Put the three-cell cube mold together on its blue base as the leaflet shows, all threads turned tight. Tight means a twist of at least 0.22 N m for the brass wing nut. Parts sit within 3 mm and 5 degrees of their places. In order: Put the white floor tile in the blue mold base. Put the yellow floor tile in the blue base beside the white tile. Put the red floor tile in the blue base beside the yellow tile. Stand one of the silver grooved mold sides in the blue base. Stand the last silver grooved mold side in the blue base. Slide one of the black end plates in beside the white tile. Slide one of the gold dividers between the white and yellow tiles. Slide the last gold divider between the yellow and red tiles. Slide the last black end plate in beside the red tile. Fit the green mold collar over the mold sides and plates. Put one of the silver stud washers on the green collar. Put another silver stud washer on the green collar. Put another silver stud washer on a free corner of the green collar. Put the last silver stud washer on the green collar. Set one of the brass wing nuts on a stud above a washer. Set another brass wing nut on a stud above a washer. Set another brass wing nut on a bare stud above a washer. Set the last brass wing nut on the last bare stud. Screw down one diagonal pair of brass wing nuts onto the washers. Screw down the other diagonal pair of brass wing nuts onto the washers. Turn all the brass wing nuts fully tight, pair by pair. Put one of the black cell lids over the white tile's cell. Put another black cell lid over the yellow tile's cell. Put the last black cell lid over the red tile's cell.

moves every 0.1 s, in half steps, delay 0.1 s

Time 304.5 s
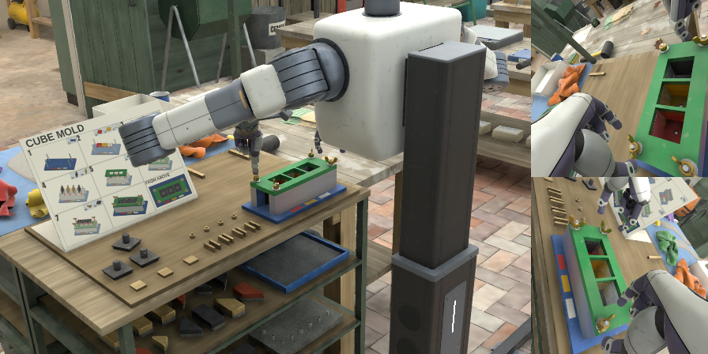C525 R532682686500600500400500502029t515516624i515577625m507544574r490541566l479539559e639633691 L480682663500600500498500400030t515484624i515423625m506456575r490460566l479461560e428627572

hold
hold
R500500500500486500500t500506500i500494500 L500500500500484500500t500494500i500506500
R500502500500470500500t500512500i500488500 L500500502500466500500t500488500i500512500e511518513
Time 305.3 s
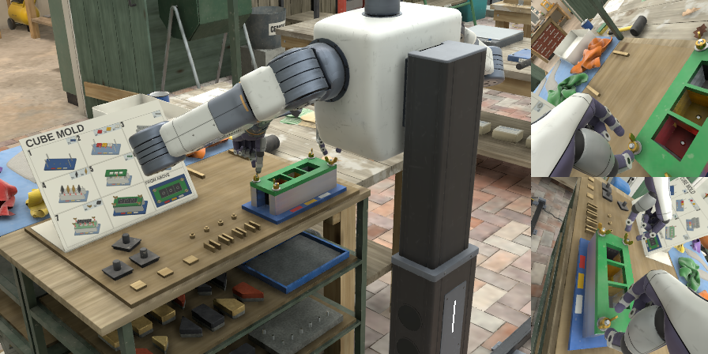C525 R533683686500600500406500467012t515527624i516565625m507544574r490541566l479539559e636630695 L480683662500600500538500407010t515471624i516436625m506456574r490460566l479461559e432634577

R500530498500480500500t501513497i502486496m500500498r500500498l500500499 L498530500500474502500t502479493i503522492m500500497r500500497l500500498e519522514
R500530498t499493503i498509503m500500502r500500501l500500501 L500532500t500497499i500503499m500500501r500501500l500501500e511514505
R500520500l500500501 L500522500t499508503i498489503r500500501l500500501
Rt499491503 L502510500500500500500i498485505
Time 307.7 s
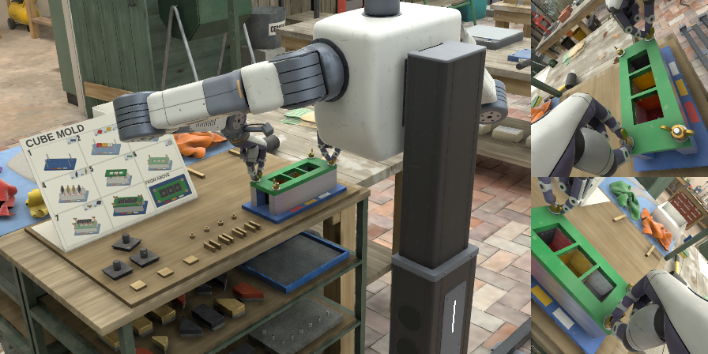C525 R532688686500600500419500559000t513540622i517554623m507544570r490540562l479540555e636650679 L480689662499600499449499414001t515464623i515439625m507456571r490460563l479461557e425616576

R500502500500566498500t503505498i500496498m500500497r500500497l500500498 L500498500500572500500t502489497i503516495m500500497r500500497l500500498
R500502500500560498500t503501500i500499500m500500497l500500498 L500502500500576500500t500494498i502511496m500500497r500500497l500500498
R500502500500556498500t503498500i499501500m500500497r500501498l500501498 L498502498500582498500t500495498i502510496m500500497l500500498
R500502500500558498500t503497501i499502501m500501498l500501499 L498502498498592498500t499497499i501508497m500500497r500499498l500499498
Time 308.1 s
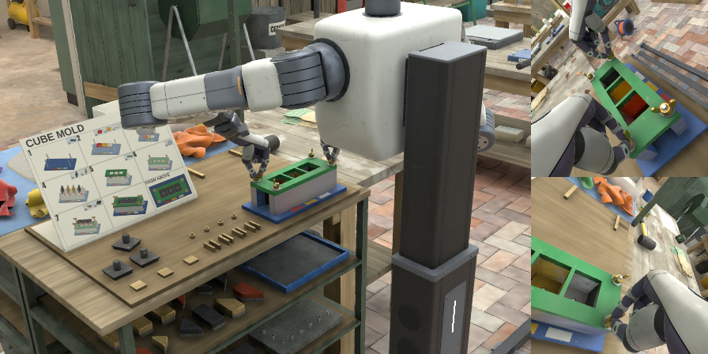C525 R532688686499600500453500588000t512541622i517555624m507544566r491540558l479540553e625664666 L480688663499600500414499449000t517460622i516442625m507456567r490460559l479460554e426612583

R500502500500562498500t503496502i499503501r499502500l500501501 L500502498498600500500t499498500i501507498m500500497r500499498l500499498
R500502500500564498500t504498501m500500501r499501501 L500502498498602500500t499499500m500500497
R500502500500562498500t504499501i499502500e424536443 L500502498500598500500t499500500i501506498m500499498r500499499l500499499e542504579
R500502500500556500500t504500501i499501501e427532430 L500502498498586500500t499501500i501504499r499498499
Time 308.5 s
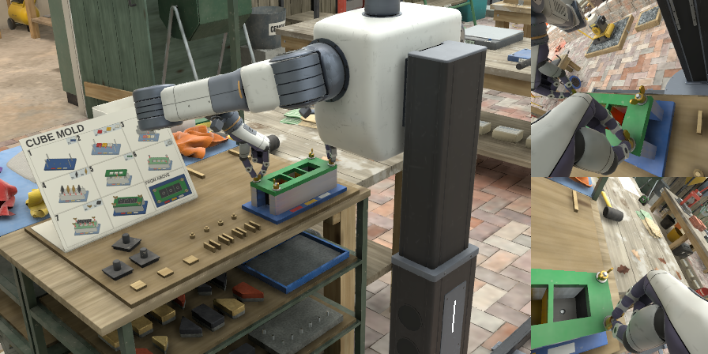C525 R532688686500600500493500600000t511539622i517555624m507544565r490542558l478541553e612673657 L480688663500600500401500514000t517460622i516442625m507456563r490459557l478459552e432617594

R500502500500544500500t505499501i499502501m500500501r500500501l501499501e436526425 L498502500498576502500t498503500i500502499m500500501r499498500l500500501
R502502498500526498500m500500502 L498502500498568502500t498504501i500501500m500501503r500499502
Rr500499502l500499502 L498502500500564500500i500501500m500501504r500501503l501501502
R502504500m500499503r500499502 L498502500500548500500t498501500i501505498r500501502l501501502
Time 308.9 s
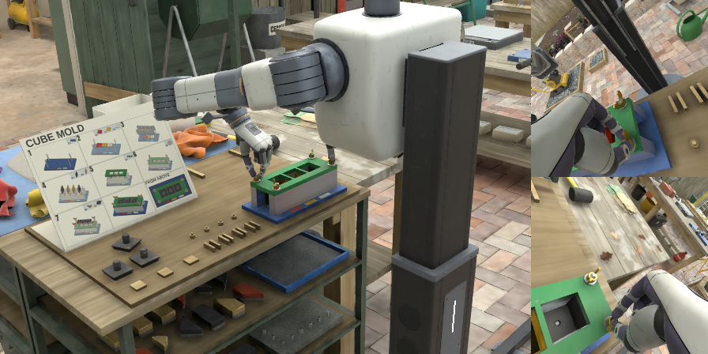C525 R532688686500600500519500598000t509539622i517555624m507544567r490542560l479540554e600678644 L480688663500600500421500561000t518461622i516441625m507456565r490458558l478459552e439617607

Rt506498501i499503501r500499502l500500502 L498502500500532502500t497499500i501507498m500499500r500500499l501500500
Rm500500503r500500502 L498502498500524502500t497500500m500499498
Ri499504501r500500502l501500502 L498502500500522502500t497498500i501507498l500499499
L498502500500522500500t497497499i501508497
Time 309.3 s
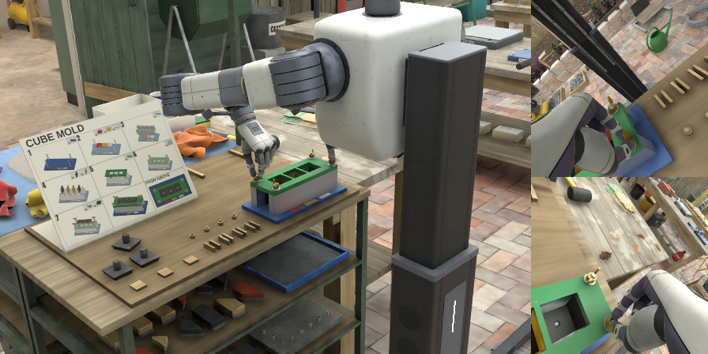C525 R532688686500600500520500598000t509538623i517554624m507544570r490541562l478540556e599678644 L480688663500600500437500578000t519461622i516441625m507455565r490458558l479459553e443616612

Rm500500501r500500501 L498502500500520500500m500500499r500499499l500500499e510490517
Rt506498502r500500501 L498502500498520500500t496499500i501507498l500500499
Rm500500501 L498502500498518502500t496500500i501506498
Rl500500501 L498502500500512502500
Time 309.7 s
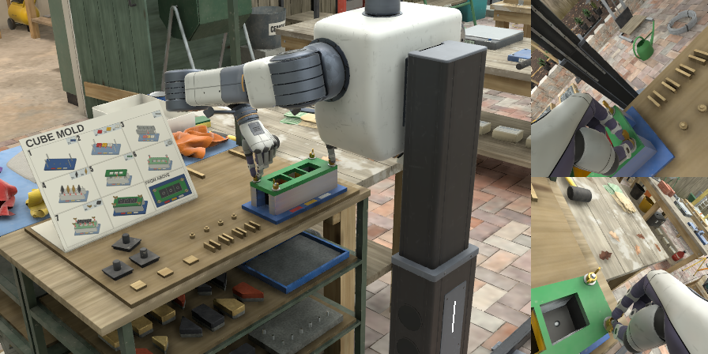C525 R532688686500600500520500598000t509538623i517554624m507544572r490541564l479540558e599678644 L480688663500600500448500586000t520461622i516441625m507455564r490457557l478459552e445615615

Lt496500500i501505499m499500501r500500501l501500501
Lt496501501i501504499r500501501
Rm500500501 Lm500501502r500501502l501501502
R500500502500500500500 Lt495502501i500502499m500501503r500501502l500501502
Rr500500501 Lr500501502l500501502
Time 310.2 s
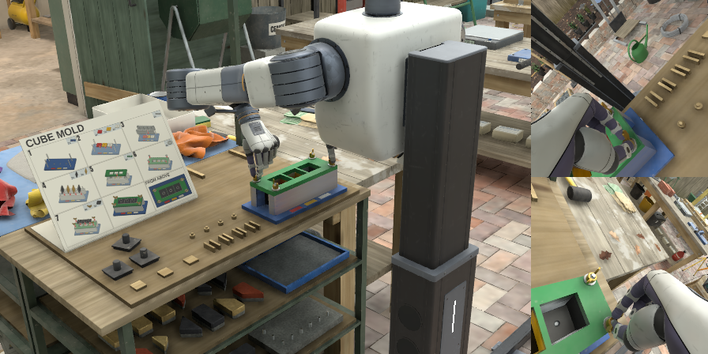C525 R532688686500600500520500598000t509538623i517555624m507544573r490541564l479540558e599678644 L480688663499600500451499587000t520461623i516441625m506456566r490458559l479459553e446615616

Lm500500503r500501502l500500502
Ri499504501
hold
R500500500
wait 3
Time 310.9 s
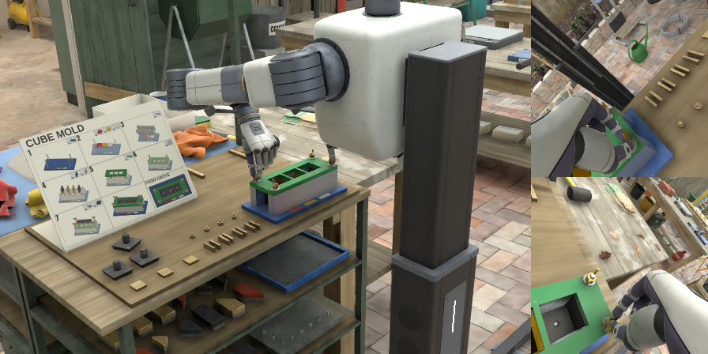C525 R532688686500600500519500598000t510537624i517557624m507544573r490541565l479540559e599678644 L480688663499600500451499587000t520461623i516441625m507456569r490459561l479460555e446614616

R498502502500468500500e530496497 L498502500500470500500r500500501
R498500502500440500500t506497500i499504501e556490500 L498498500500440498500t495505501i500499500m500500502r500500502l500500501
R498480500500430500500t505494500i499506501m500500501r500499501l500499501 L500478500500428498500t496508501i500496500m500501503r500501503l501501503
R498460500500442500500t504493500i499507500 L500458500500438498500t497510501i499494500m500501504r500501503l501502503
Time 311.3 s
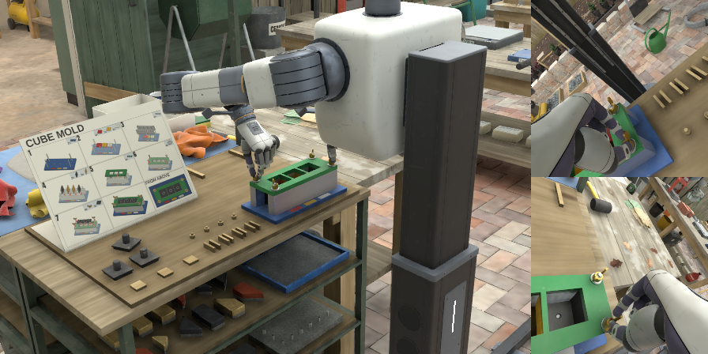C525 R533687686501600500494500600002t512535624i516559625m507544573r490541565l479540559e605677644 L480688663499600500431499573000t517464624i516440625m507456570r490459562l478460556e443615612

R498464502500464500500t502494500i499505500 L500462500500462500500m500500502l500501503
R500484502500486502500 L500484500m500500502r500500502
Lm500499501
hold
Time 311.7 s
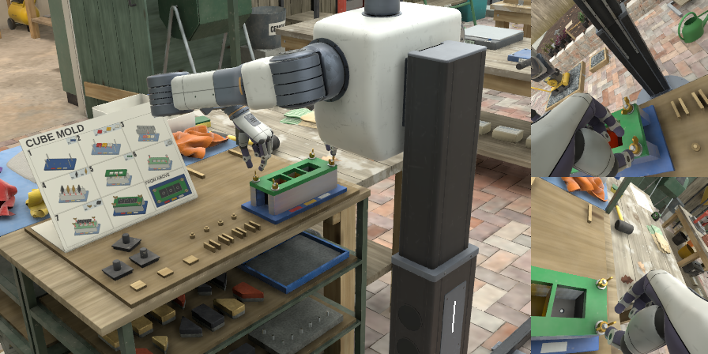C525 R532682686500600500473500596011t515528624i515565625m507544574r490540566l478539559e610675650 L480682662499600500417499555010t515471624i515435625m507457573r491460565l479461559e437614606

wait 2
R500500498
hold
L498500500
hold
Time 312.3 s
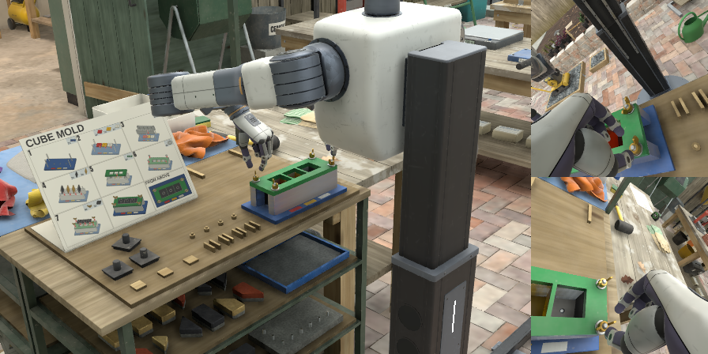C525 R532682686500600500473500596011t515528624i515565625m507544574r490540566l478539559e610675649 L480682663499600500417499556011t515472624i515435625m507456574r491460566l478461560e438614606

hold
hold
R500500498500482500500 L500500500500480500500t500499500
R500500498500462500500t500504499i501496499r500500499 L500500500500458500500t501495499i501504499r500500499l500500499e479498470
R502502500500436500500t500499500i500501500r500501500 L500500500500430500500t500499500i500499500r499500500l501500500
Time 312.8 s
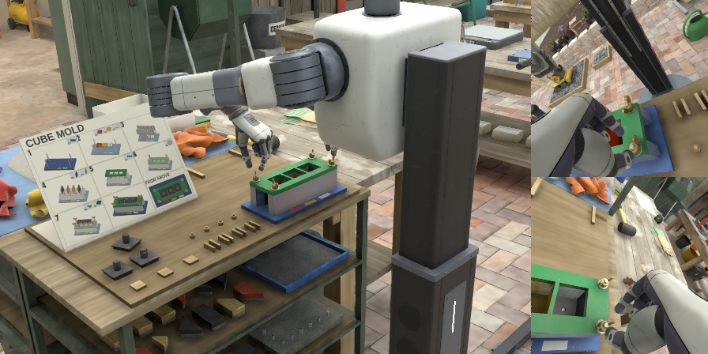C525 R532682686500600500466500594011t515528624i515565625m507544574r490540566l478539559e611675650 L480682663499600500412499548011t515471624i515435625m507456574r491460566l478461560e437614605

R500502500500416500500t500505499i500495499m500500499r500500499l501501499 L500500500500410500500t500496499i500503499
R502500498500402500500t501510498i501490498m500500497r500500497l501501498 L500502500500394498500t500502501i500499501r500500501e457498413
R500500498498400500500t501517496i502484495r500500497l501500497 L500502500502392498500i500499501
R500500500498404502500t499496501i499505501m499500502r500500502l500500501 L498500500502398500500
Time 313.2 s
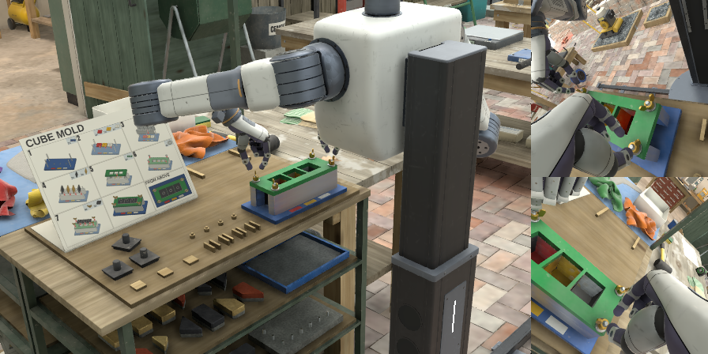C525 R532682686501600500420501560000t516536622i516557623m507544572r490540564l479540558e627665661 L480682663500600499401499488008t515469624i515436625m507456574r490460566l479461560e430614592

R500500500498414502500t499490503m499500502r500500502 L500500500502408500500t500501500e476474445
R500498500498422502500r500500502l500500502 L500500502502416500500
R500500500498426502500m500500501r500500501 L500500500500422498500e487480468
R500500502500428502500 L502500498500426498500e496524463
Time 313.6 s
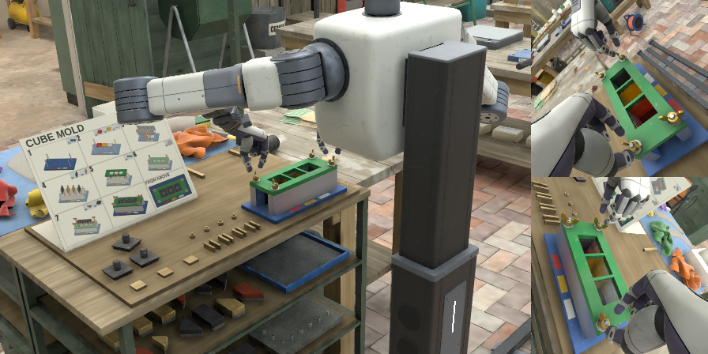C525 R532682685501600500400501506009t515530624i515563625m506544574r490540566l479539559e636649678 L480683663499600500427499432010t515471624i515435626m507456574r490460566l479461560e425609581

R500502500500426502500 L504502498500422498500e507574454
R500500498498418500500 L500502500500412500500e523614454
R500500498498408500500 L496502502500400500500
R500500500498402500500e432514537 L494502503502394502500
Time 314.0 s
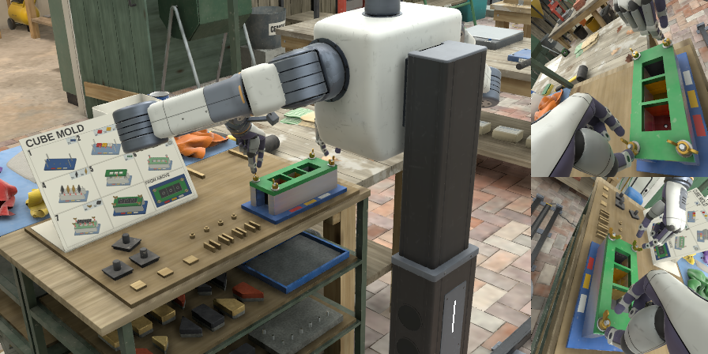C525 R533682685501600500412501453010t515529625i515564625m506544575r490540566l479539559e634642688 L480683662501600499474499403011t515471624i515435626m507456574r490460566l479461560e426620573

R500500500498398502500 L497500506502390502500
R500502500500396502500 L500500504500388502500
R498502500500396500500 L500502502500394502500
R498500498500396500500e407500536 L500508500500414502500e550546562
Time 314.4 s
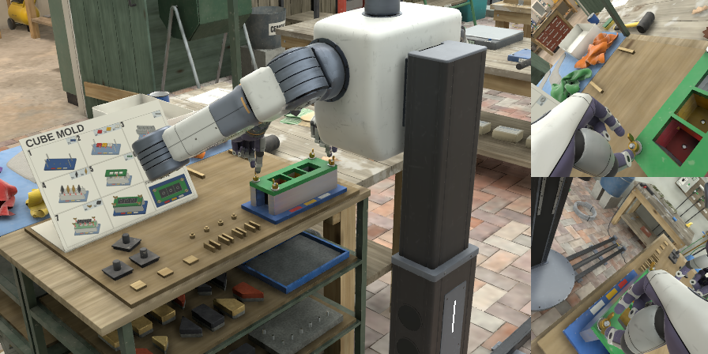C525 R533683685500600500463500407010t515529625i515564625m506544575r490540566l479539559e619645695 L480683663501600500547500412011t515471624i515435626m507456574r490460566l479461560e434637576

R498502498500404500500e421472546 L500518500500438502500e537530546
R500510500500424500500e441458544 L500530500498466502500e524518523
R500520502500448498500e460464532 L500536500
R502528498e481488512 L500524498
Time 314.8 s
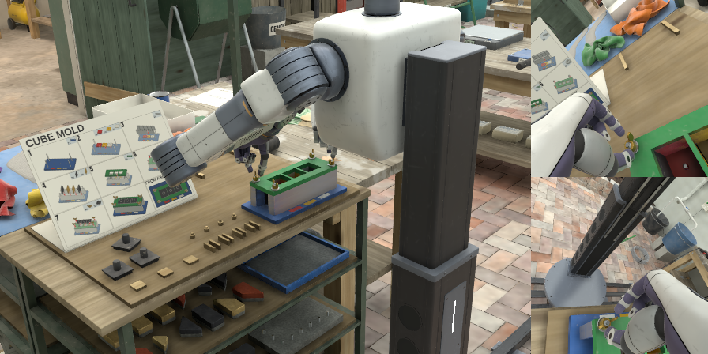C525 R532684685500600500522500402010t515529625i515564625m506544575r490540566l479539559e604641704 L480687663500600501576500435011t515471624i515435626m507456574r490460566l479461560e442644585

R500530498500492500500e494504499
R500522500e500506496 L502500500
hold
hold
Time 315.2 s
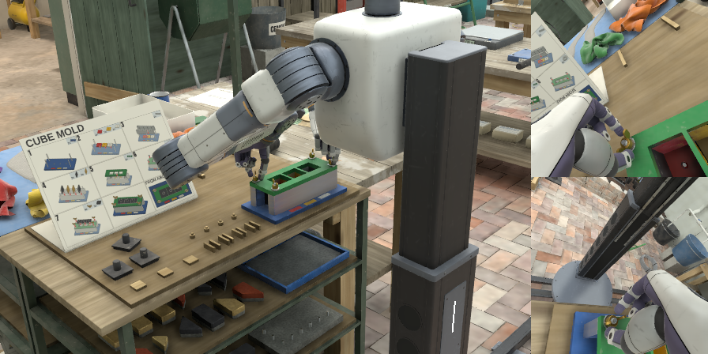C525 R532689685500600500528500404010t515529625i515564625m506544575r490540566l479539559e601640705 L480689663500600500576500435011t515471624i515435626m507456574r490460566l479461560e443645584

hold
R500500498500540500500t500503499i500498500 L500500500500538500500t500499500i500501500
R500500498500576500500t501512497i502491498m500499498r500500499l500500499 L500500500500576500500t501489497i501511497m500500499r500499499l500500499
R502498500500586500500t500504500i500497501m500499500r500501500l500500501 L498498498500586500500t500496500i500505500m499500500r500499500l499500500e445446448
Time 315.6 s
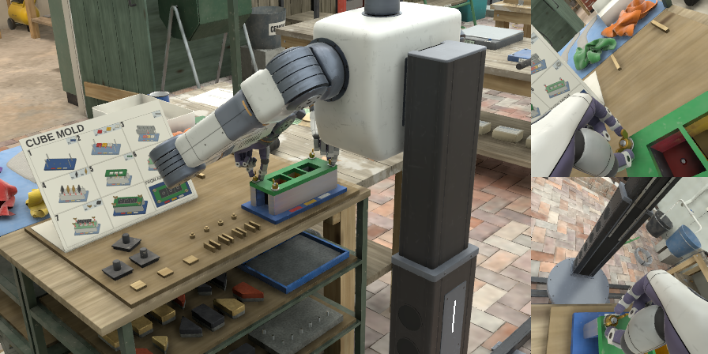C525 R532689685501600500512500401008t515530624i515563625m506544575r490540566l479539559e603640704 L480689663500600500565500424010t515470624i515436626m507456574r490460566l479461560e441644583

R502498500500574500500t501512497i501490497m500500499r500500499l500500499 L500498498500576500500t501488496i502512496m500500499r500500499l500500499
R500498500500568500500t505526490i504477490m500500497r500500497l500500497 L500498500502568498500t501475490i505525489m500500497r500500497l500500498
R500500500500566500500t507531488i504474488l501500497 L502500500500566498500t500469486i507532485l501499497
R498498502502568502500t509524492i503480492m500500497r500500497l501501497 L506498501500568498500t497474489i506528487m500500497r500500497e472448485
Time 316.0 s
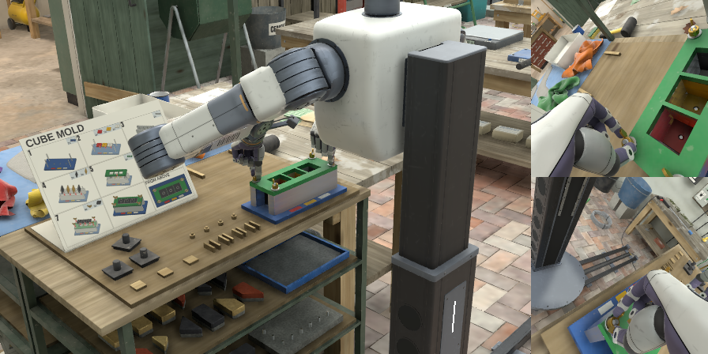C525 R533689685502600500462500407002t507534623i516558624m506544572r490540564l478539557e617638702 L479689663500600500519500402002t524464623i515439625m507456572r490460564l479461558e432635574

R498498504502564502500t511519494i503483493m500500497r500500497l501501498 L508498503500566498500t493481493i504521492m500500497r500500497l501499498
R497498506500550502500t511509498i502488495m500500497l500501498 L506500501502552498500m500500497l500500498
R497498506500534502500t511505500i501492497m500500497r500500497l500500498 L508502501502534498500t493486494m500500497r500500497l500500498
R498498504500526502500t511502501i500496498m500500497l500500498 L508502499500526498500t492491496i503514494m500500497r500500497l500500498
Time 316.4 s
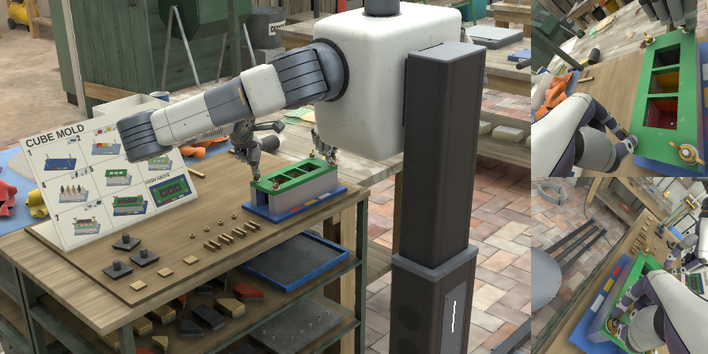C525 R533689684501600500431501428000t504540621i517557625m506544568r490540561l479540555e627635699 L479689663500600500481500402000t526458622i516442624m507456568r491460561l479460555e428625572

R500498504500524502500t511500501i499498499m500500497r500501497l500501498 L508502499498524498500t491496498i502509496m500500497l500499498
R500498504500524502500t511498502i499500500m500501498r500501499 L508502499500524498500t490500500i501506498m500500497r499499498l500499498
R500498504500524502500t511497502i499501500m500501500r499502500l500500501 L508502497500526500500t489502501i501504499l500499498
R502500500500492500500m500500502r499501502 L500500500500492500500m500499498r500499499
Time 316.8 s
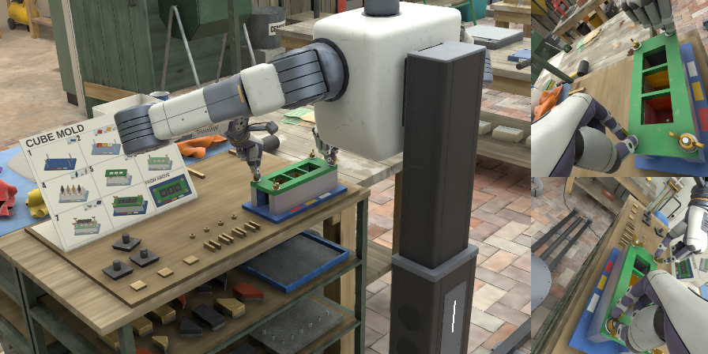C525 R532689684501600500420501439000t504539622i517556624m506544565r490541558l479541552e630633698 L479689663500600500467500406000t527459621i516442624m507456564r490459558l479459552e426622573

Rl500499502 L500500500r500499499
Rm500500502
hold
hold
R500500500500526500500t510497502i499502500m500500501r500499501l501500501 L500502498500528500500i501504499m500500501r500499500
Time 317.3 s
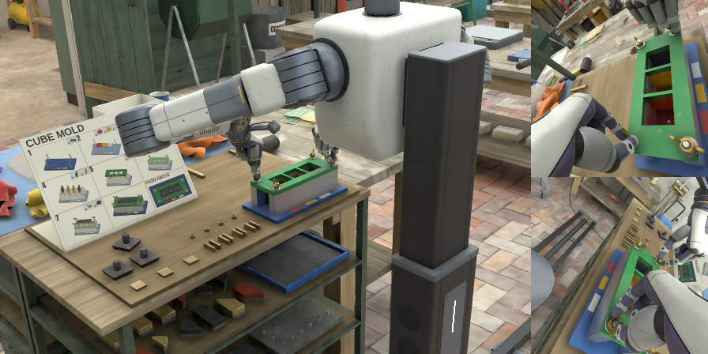C525 R533689684501600500424501435000t505539622i517557624m506544568r490542560l478540555e629634698 L479689663500600500472500404000t526459622i516442625m507455563r490458557l478459551e427623573

R500500500500552500500t510496502m500499502r500499502 L500502498500552500500
R502500502500566500500i498503501m500499502r500499502l501500502 L500500498500566500500t489503501i501504499l500500501
R502500502500566502500t511495503m500500502r500500502 L502500498500564500500i500504499m500501501
R500500500500486500500m500500502r500500502 L500500500500484500500t487505502i501504499r500500501e501510492
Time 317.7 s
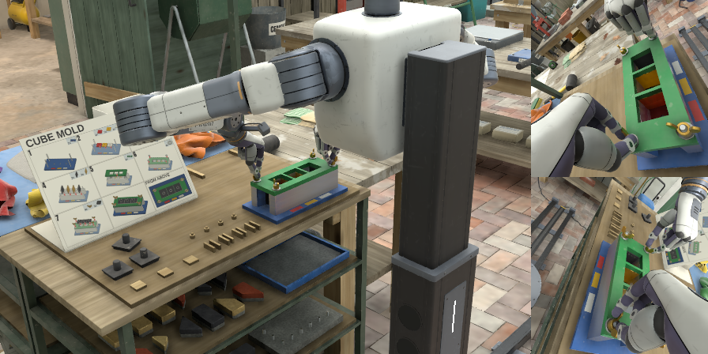C525 R533689684502600500410502457000t503540621i518557624m506543570r490541562l479540556e633632696 L479689664500600500448500415000t529457621i516440625m507455564r490457557l478459551e425617576

Rl500499501 L500500498m500501502
Lt487504502i501505499
Rm500500501
hold
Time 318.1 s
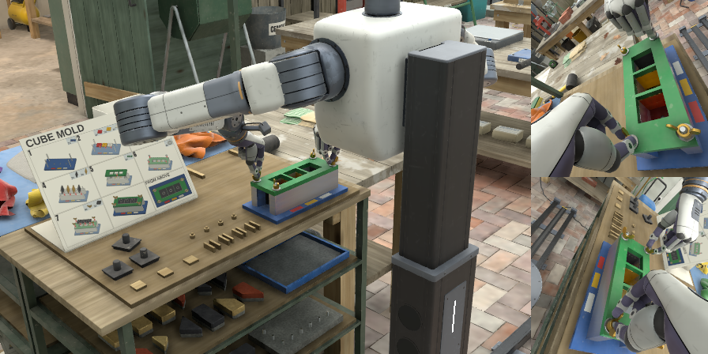C525 R532689684502600500413502451000t506539622i517557625m506543571r490541563l479539557e632632697 L479689664500600500454500411000t526458622i516441625m507456565r490458558l478459552e426618575

R502502500500508500500 L498502500500510500500t489504501i500503499r500501501l501501501
R502502500500530500500r500500501l501500501 L498502500500532500500t489505501i500502499m499500502r500501502l501501502
R502502500500552500500 L498500500500554500500t489506502i500501500m499500503r500501503l501501503
R502502502500566502500i499504501 L498500500500564500500m500500503r500501503
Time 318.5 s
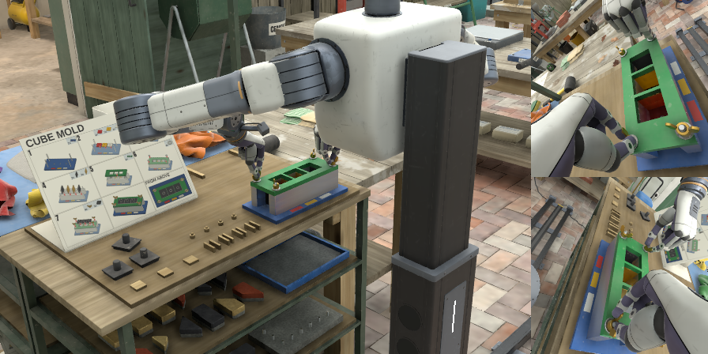C525 R532689684502600500410502457000t505539622i517557625m506543572r490541564l479539558e633631697 L479689664500600500447500415000t527458621i516440625m507456566r490458559l479460553e425617576

R500500502500488500500 L502500500500488500500m500500503l500500502e501506494
Rt513494503 Lr500500502l500500502
Lm500500502
Rm500500501
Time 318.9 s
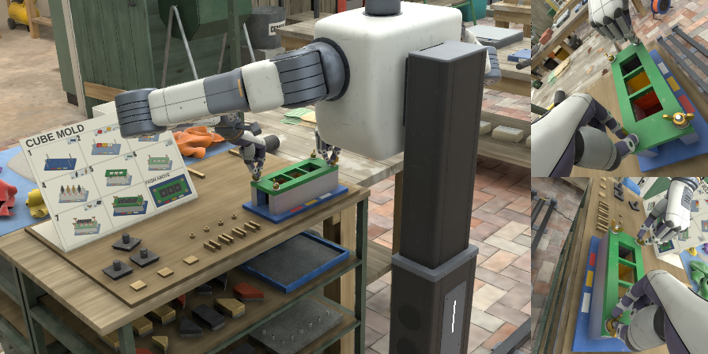C525 R532689684503600500407503463000t506539622i517557625m506543572r490541564l479539558e633631697 L479688664499600500441499419000t528458622i515440626m506456570r490459562l479460556e425615577

hold
R502502500500508502500 L498502500500508500500t488505502i500502499
R502502502500530500500e515504488 L498502498500530500500m500500501r500501501
R500502502500552500500 L498502498500552500500t488506502l500501501
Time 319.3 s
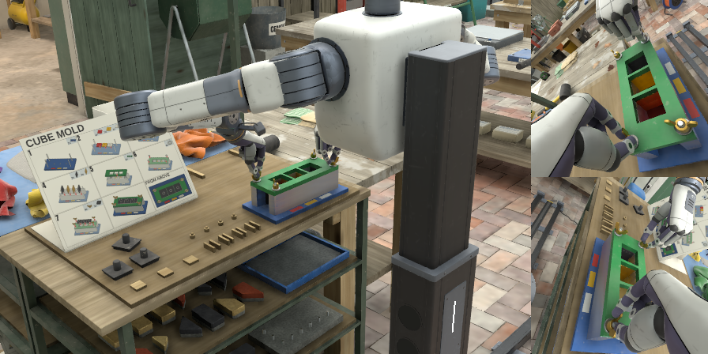C525 R532689684502600500407502462000t505539622i517557625m506543573r490541564l479539558e634630697 L479688664500600500443500418000t527458622i515440626m507456571r490459563l479460557e425616577

R500502502502564500500 L500502500500566500500t487509502i500502499
R500500500500498500500 L500500500500498500500e500502498
Lm500500501e496498485
Li500501500r500500501
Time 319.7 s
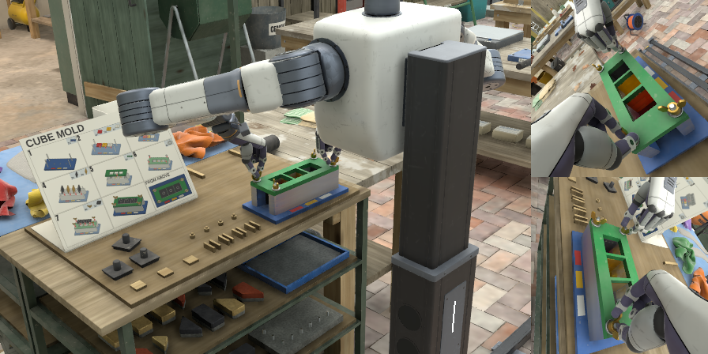C525 R532689683503600500401503484000t502540621i518556624m506543573r490541564l479539558e636632694 L479688664499600500425499433000t531456621i515440625m507456572r490460564l478461558e426615580

Lt486507503i500502500
hold
hold
R502502502500520500500
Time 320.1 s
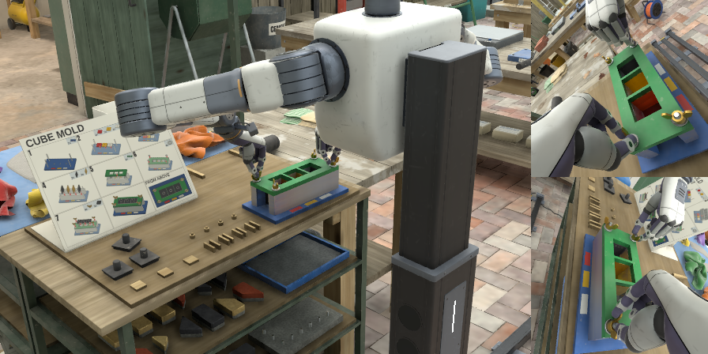C525 R532689683503600500403503475000t503539622i517556625m506543573r490541564l479539558e635631696 L479688664499600500433500426000t528457622i515439626m507456573r490460565l478461558e425615579

R502502504500544500500 Lt487509502i500502499
R502502504502562500500e515526470
R502500504502568500500 Lt487508503
R502500502500484500500 L500500500500500500500
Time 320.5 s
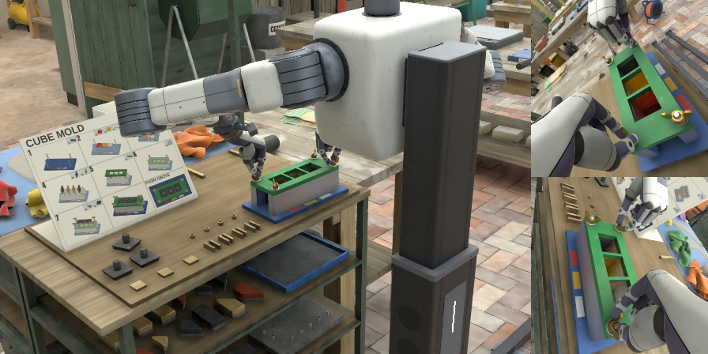C525 R532689683503600500400503503000t500541621i518556624m506543573r490541564l479539558e636633693 L479688664499600500433500426000t528457621i515439625m507456573r490460565l478461558e425615579

R502500502
hold
hold
hold
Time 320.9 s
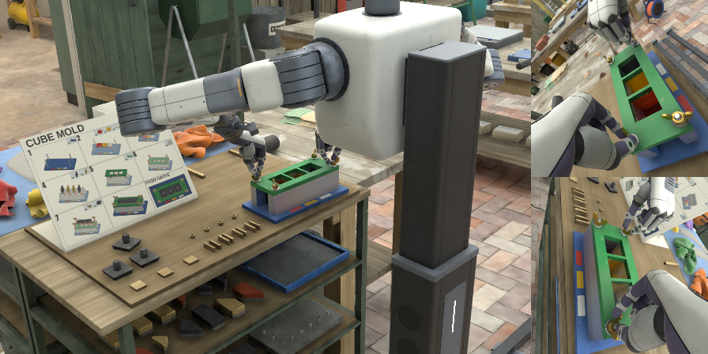C525 R532688683504600500401503489000t502539622i517556624m506543573r490541565l479539558e636632694 L479688664499600500433500425000t528457622i515439625m507456573r490460565l478461558e425615579

R502502502498470502500t511495502 L500500498500474500500t488509502i500501500l501500501e502530478
R502500502496440502500t510494502i498506501r500500501l500500501 L500500498500444500500t488511502i500499500m500500501e509560459
R500484502496426500500t510492502i498508501m500500501 L500482500502430500500t491513502i500497500r500500501l500500501
R500460502498430500500t509491502i498508500r500500501 L498458500502432500500t491513502i500495500l500500501
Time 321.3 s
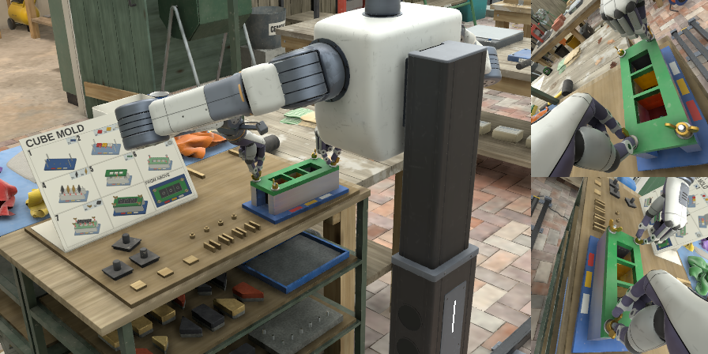C525 R532688683504600500407503464000t506538622i517558625m506543573r490540565l479539559e634631696 L479688664499600499453499412000t524459622i515439625m507456573r490460565l479461559e426620575

R500456500498450502500t509490502 L496456502502452500500t491512502
R500476500498476502500i499503500 L498476500502476500500t494506501
Rt502498501i500501501 L500494500500494500500t498502500
hold
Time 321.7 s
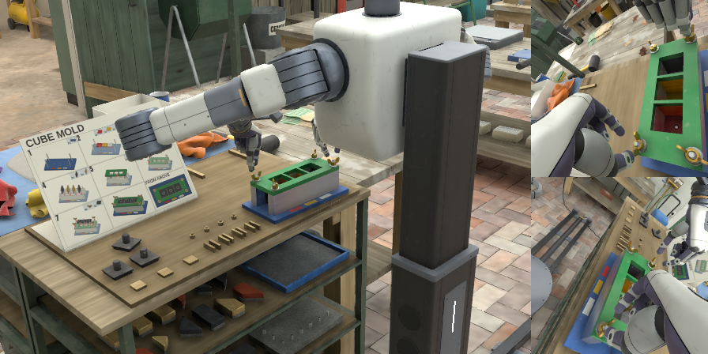C525 R532682683503600500421502439012t516528624i515565625m506544574r490541566l479539559e629630700 L478682664499600500479500402012t514473625i516435625m507456574r490460566l479461559e427624572

Rt499501500 Lt501499500
R498500500500498500500 L502500500500498500500
R496500504500486500500 L504500496500488500500
R493500511500472500500 L511500489500474500500
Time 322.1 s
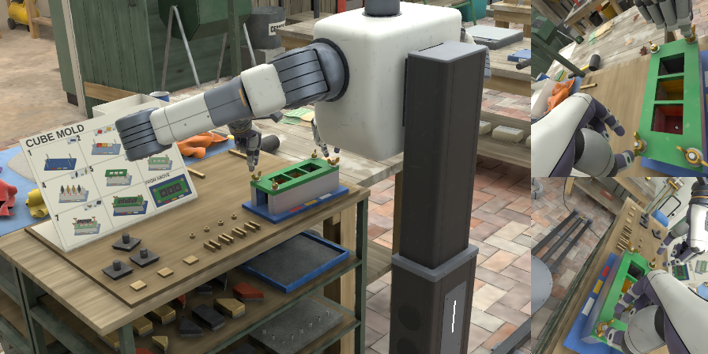C525 R532682683503600500422502438011t515528624i515566626m506543574r490541566l479539559e629630700 L479682664499600500480500402012t515472624i516435625m507456574r490460566l479461559e427624572

R488500519500452502500 L516502482500456500500
R483500524500438502500 L521502478500442500500
R481500526500430502500 L525500477500434500500
R479500528500426500500 L525500475500430500500
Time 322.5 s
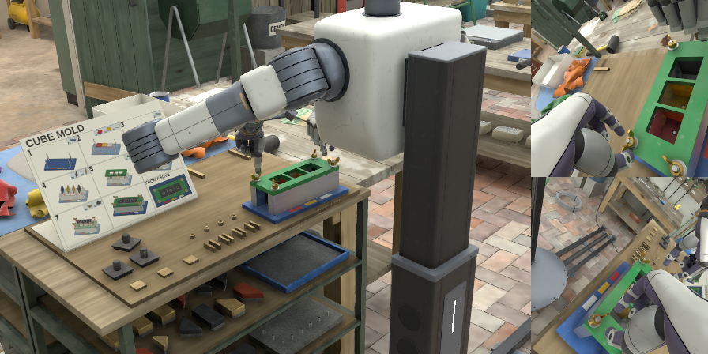C525 R530682687502600500447501415011t515528624i515566626m506543574r490541566l479539559e621634702 L482682660500600500512500401011t515472624i516435625m507456574r490460566l479461560e430631572

R481500528500426500500 L527500473500430500500
R481498528500426502500 L527502473500428500500e548554543
R481500528498428502500 L525500475500430500500e551550548
R481500526498430500500 L525500475500434502500e553548546
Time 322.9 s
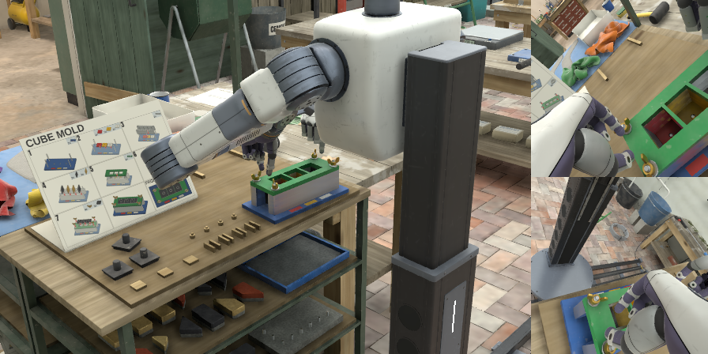C525 R526682693500600501495501400011t515528624i515566626m506543574r490541566l479539559e604637706 L487682655500600500557500418011t515472624i516435625m507456574r490460566l479461560e438642578

R483500522500444500500e436482517 L520502480498448502500
R488498517500456500500e456470519 L516502486498460500500e530516536
R491498513500462500500e464466518 L517500488498466498500e495460560
R491500511500464500500e464468516 L515500488500468500500e470404589
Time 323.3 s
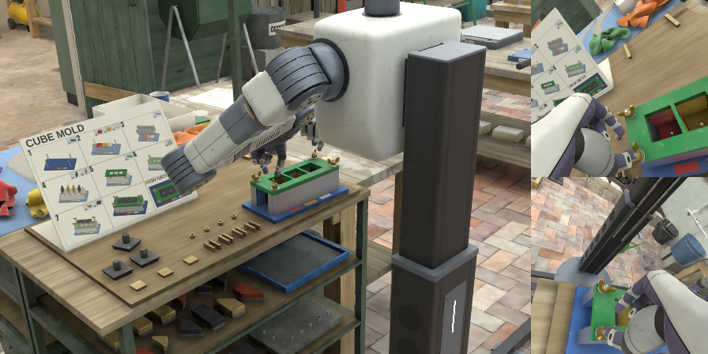C525 R523682697500600500533500405011t515528624i515566626m506543574r490541566l479539559e591634709 L491682651501600501582500443011t515472624i516435625m507456574r490460566l479461560e446649585

R491502513500468500500e468468515 L509500489498470502500e472390593
R493500511500476500500e475474511 L503502490498474502500e486416569
R497498506500486500500 Le496458534
hold
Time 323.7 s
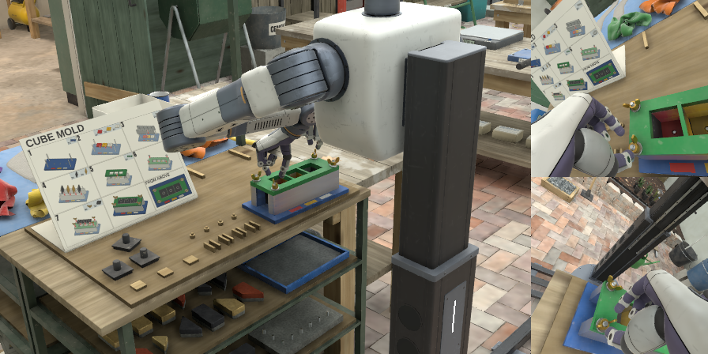C525 R521682699500600500551500414011t515528624i515566626m506543574r490541566l479539559e585628712 L493682649500600501591501459011t515472624i516435625m507456574r490460566l479461560e442632601

hold
hold
R498512502500508500500i500499500 L498512502498506500500i500501500e494484503
R498526504500514502500 L498524502498510500500e491474507
